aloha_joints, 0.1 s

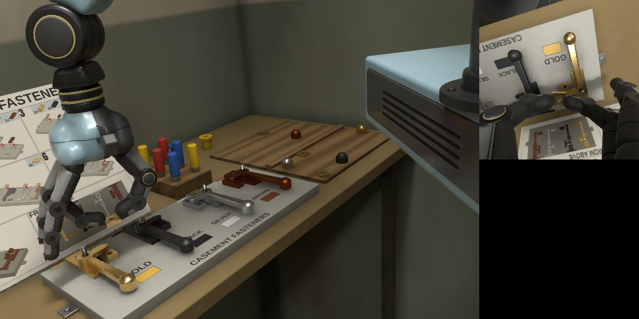R joints -57 45 16 106 -18 33 -33, 273 602 86, -4 -1 -100, -46 89 1, 16, tips 0 -22 158, 30 95 176, 0 18 161, -30 95 176. Torso joints 621. Base. Camera -372 403 401, 94 -1 -35, -6 -99 -11
[-1.000, 0.788, 0.282, 1.852, -0.311, 0.569, -0.574, 0.11, 0.000, -0.022, 0.158, 0.030, 0.095, 0.176, 0.000, 0.018, 0.161, -0.030, 0.095, 0.176, 0.621, 0.000, 0.000, 0.000]

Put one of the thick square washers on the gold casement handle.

[-1.010, 0.839, 0.333, 1.777, -0.378, 0.612, -0.704, 0.01, 0.000, -0.016, 0.155, 0.030, 0.096, 0.176, 0.000, 0.007, 0.156, -0.030, 0.095, 0.176, 0.621, 0.000, 0.000, 0.000]
